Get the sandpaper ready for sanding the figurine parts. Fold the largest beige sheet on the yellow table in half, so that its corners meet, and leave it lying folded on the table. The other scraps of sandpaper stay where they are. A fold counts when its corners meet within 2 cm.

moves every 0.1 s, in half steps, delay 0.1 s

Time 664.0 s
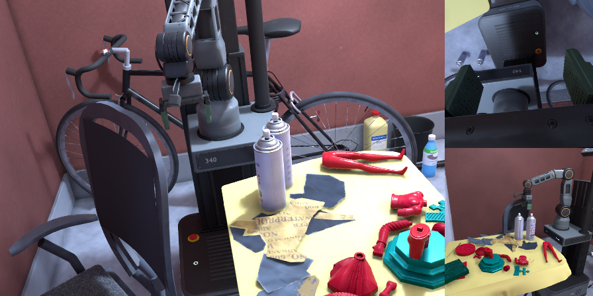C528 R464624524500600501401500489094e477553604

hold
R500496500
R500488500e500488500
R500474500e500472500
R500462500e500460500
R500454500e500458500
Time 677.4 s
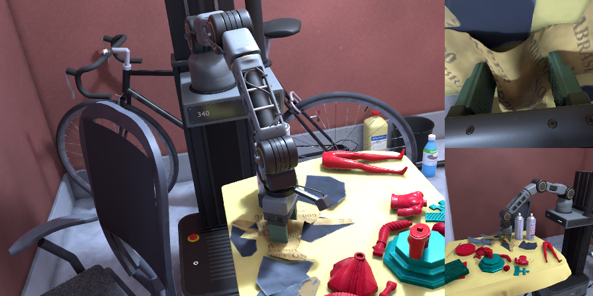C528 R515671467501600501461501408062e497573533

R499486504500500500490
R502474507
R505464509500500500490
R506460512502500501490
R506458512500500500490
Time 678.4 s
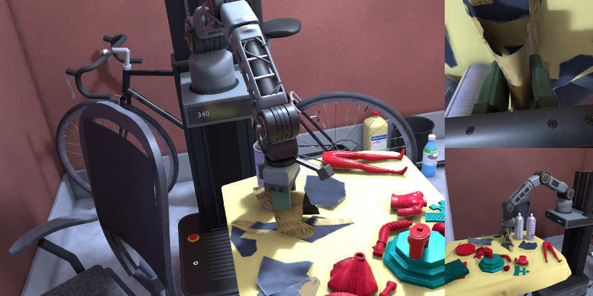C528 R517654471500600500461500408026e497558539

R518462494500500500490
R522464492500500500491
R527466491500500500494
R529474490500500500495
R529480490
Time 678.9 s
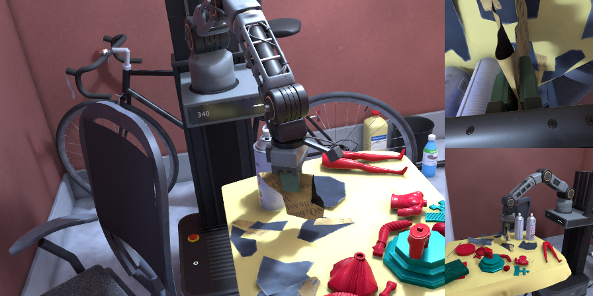C528 R523643469500600500461500408004e499556541

R525488492
R521492493
hold
R502498497498500499490
hold
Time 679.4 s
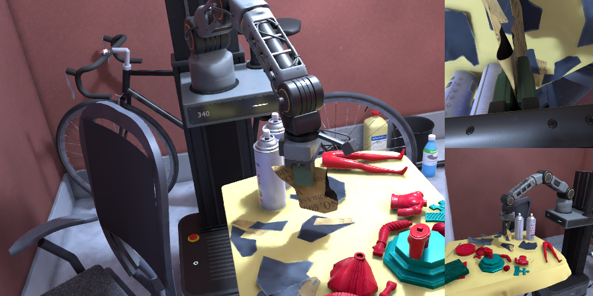C528 R528640468500600500461500408003e501557540

R500500500
R503500500
R515500497495504503500
R529500495488506508500
R541502494480508515500
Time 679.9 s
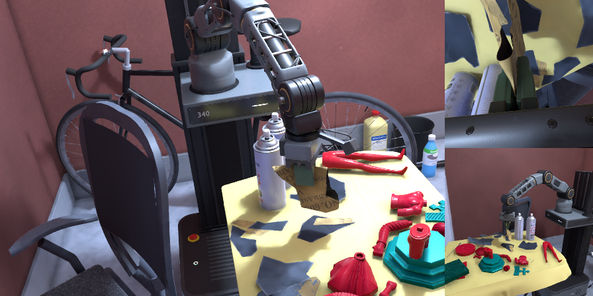C528 R530640467499600498460498408003e502557541

R543502494475510518500
R544502497475512518500
R544502499473512517500
R544504502472512519500
R543506507472512519500
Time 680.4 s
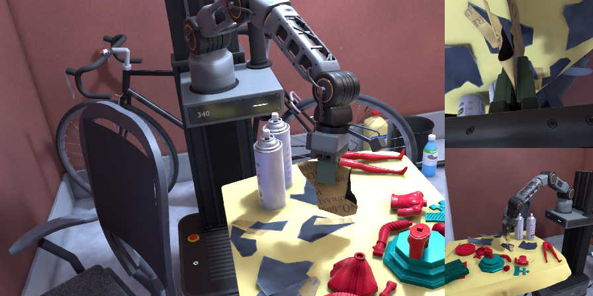C528 R541640466483596478454472416003e512559544

R540508511475512518500
R537510514475512518500
R533512519472512519500
R533512523472512519500
R529516528473512517500
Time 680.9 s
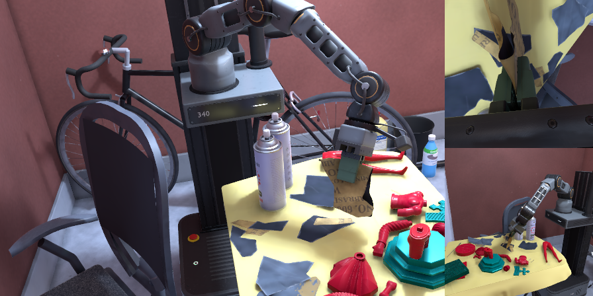C528 R551643469463583458453445432003e522563549

R525518533473512517500
R522522540474512520500
R518524545474512520500
R512526546475512518500
R509526543479510514500
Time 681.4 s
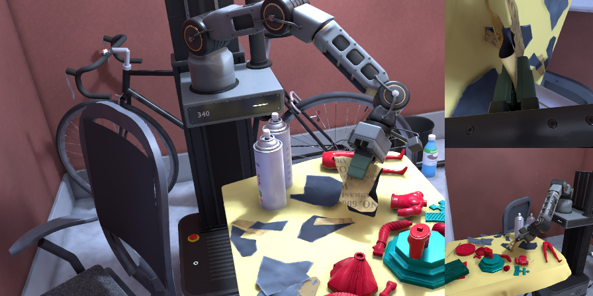C528 R558648479445563445458422454003e533571555

R511528534488506508500
R514530524
R518530519502500497500
R519526518505500494500
R519524518510500490500
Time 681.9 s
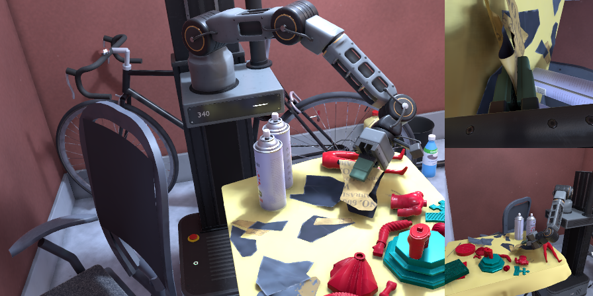C528 R561655487439554442461416463003e538579558

R518526517513500487500
R517524514515500484500
R514524511518500481500
R511524509520500478500
R508524509523500475500
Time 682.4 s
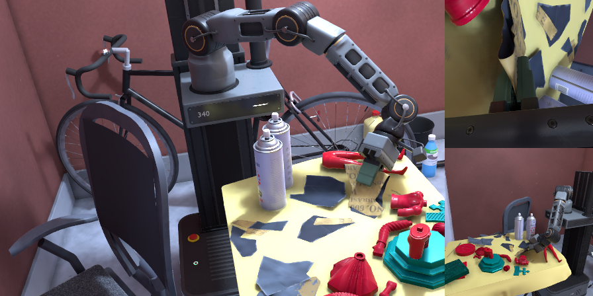C528 R566662491446567449451426454003e538579559

R507522508524500473500
R505518504525500472500
R503516502524500473500
R502512501523500475500
R500510500523500477500
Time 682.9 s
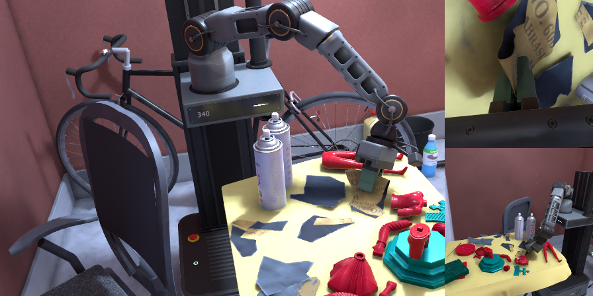C528 R568667493465587466436451440003e534574555

R498506499519500479500
R500504500511500486500
hold
hold
hold
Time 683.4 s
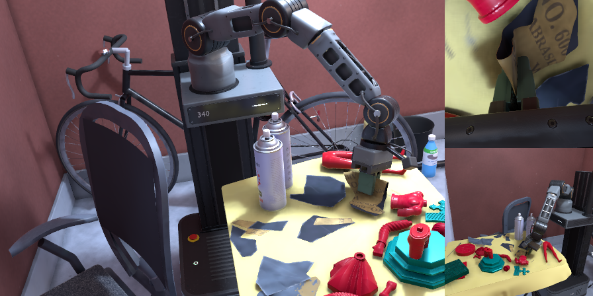C528 R568668493478595478430469435003e530572552

R500502503508500493510
R503504505514500488523
R506502505513500487500
R508500506512500489532
R507498508513500487500
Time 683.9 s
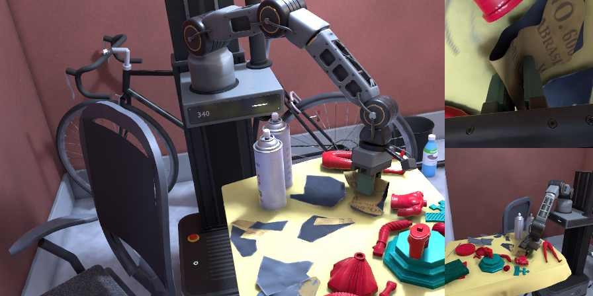C528 R569669494485598486429480433022e529571551

R508496509513500487527
R510496510513500487500
R511496512512500489515
R510498510509500489500
R511498509507500491500
